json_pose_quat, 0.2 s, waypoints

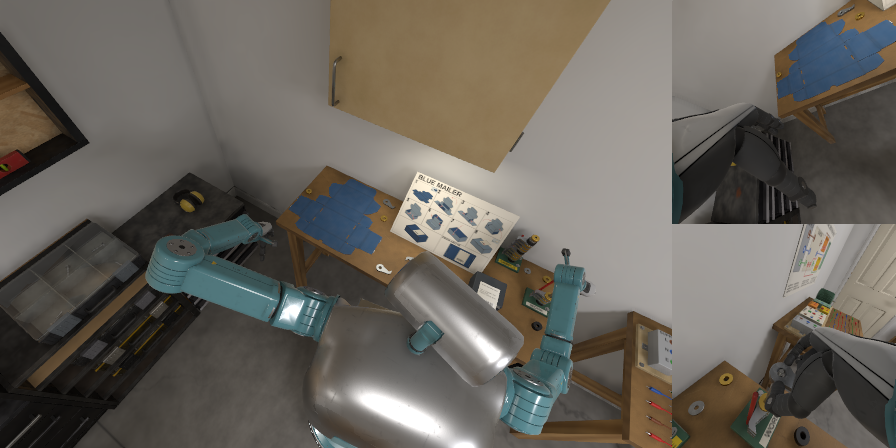R 565 -531 178, 40 -2 -92, -3 -100 1, 17, tips 18 25 107, 18 68 108, 7 45 62. L 285 525 192, -17 -4 -98, -95 -26 17, 96, tips 15 12 123, 21 -106 124, 4 -106 125. Base. Camera -151 118 1149, 54 18 -82, 37 -93 4
{"right": {"position": [0.565, -0.531, 0.178], "rotation": [0.006, 0.979, -0.015, 0.205], "gripper": 0.017, "thumb": [0.018, 0.025, 0.107], "index": [0.018, 0.068, 0.108], "middle": [0.007, 0.045, 0.062]}, "left": {"position": [0.285, 0.525, 0.192], "rotation": [0.068, 0.792, -0.605, -0.054], "gripper": 0.096, "thumb": [0.015, 0.012, 0.123], "index": [0.021, -0.106, 0.124], "middle": [0.004, -0.106, 0.125]}, "base": [0.000, 0.000, 0.000]}

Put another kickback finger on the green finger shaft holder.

{"right": {"position": [0.565, -0.531, 0.163], "rotation": [0.002, 0.978, -0.016, 0.207], "gripper": 0.002, "thumb": [0.018, 0.038, 0.101], "index": [0.020, 0.053, 0.101], "middle": [0.007, 0.044, 0.063]}, "left": {"position": [0.286, 0.526, 0.192]}}
